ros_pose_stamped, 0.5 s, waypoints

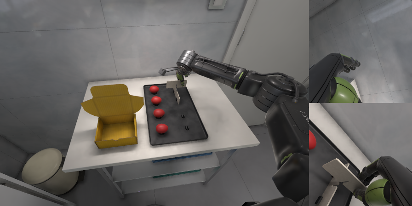R 643 -297 913, -2 -26 -96, 99 -11 1, 0, tips 15 40 124, 23 54 125, 6 54 125, -10 42 56, -22 41 51. L 272 465 1202, 72 -68 11, -68 -67 31, 96, tips 15 12 123, 21 -106 124, 4 -106 125, -13 -107 122, -28 -104 102. Base. Head -13 46. Camera 100 -18 1374, 68 -16 -72, -23 -97 0
right_pose: {position: {x: 0.6426, y: -0.2974, z: 0.9127}, orientation: {x: 0.739, y: 0.661, z: -0.095, w: 0.092}}
right_gripper: {position: 0.0000}
right_thumb: {thumb_x: 0.0150, thumb_y: 0.0404, thumb_z: 0.1242}
right_index: {index_x: 0.0233, index_y: 0.0541, index_z: 0.1252}
right_middle: {middle_x: 0.0062, middle_y: 0.0543, middle_z: 0.1248}
right_ring: {ring_x: -0.0103, ring_y: 0.0418, ring_z: 0.0561}
right_little: {little_x: -0.0217, little_y: 0.0412, little_z: 0.0512}
left_pose: {position: {x: 0.2724, y: 0.4652, z: 1.2017}, orientation: {x: 0.650, y: -0.144, z: 0.641, w: 0.382}}
left_gripper: {position: 0.0960}
left_thumb: {thumb_x: 0.0150, thumb_y: 0.0120, thumb_z: 0.1231}
left_index: {index_x: 0.0211, index_y: -0.1056, index_z: 0.1242}
left_middle: {middle_x: 0.0039, middle_y: -0.1062, middle_z: 0.1253}
left_ring: {ring_x: -0.0126, ring_y: -0.1069, ring_z: 0.1215}
left_little: {little_x: -0.0281, little_y: -0.1044, little_z: 0.1022}
base: {forward: 0.0000, left: 0.0000, turn_left: 0.000}
head: {pan: -0.231, tilt: 0.803}

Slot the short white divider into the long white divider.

right_pose: {position: {x: 0.6381, y: -0.3014, z: 0.8926}, orientation: {x: 0.728, y: 0.672, z: -0.074, w: 0.117}}
right_thumb: {thumb_x: 0.0150, thumb_y: 0.0494, thumb_z: 0.1212}
right_index: {index_x: 0.0225, index_y: 0.0502, index_z: 0.1240}
right_middle: {middle_x: 0.0055, middle_y: 0.0498, middle_z: 0.1229}
right_ring: {ring_x: -0.0105, ring_y: 0.0420, ring_z: 0.0559}
right_little: {little_x: -0.0217, little_y: 0.0422, little_z: 0.0512}
left_pose: {position: {x: 0.2724, y: 0.4649, z: 1.2018}, orientation: {x: 0.649, y: -0.145, z: 0.642, w: 0.382}}
base: {forward: 0.0000, left: 0.0001, turn_left: 0.000}
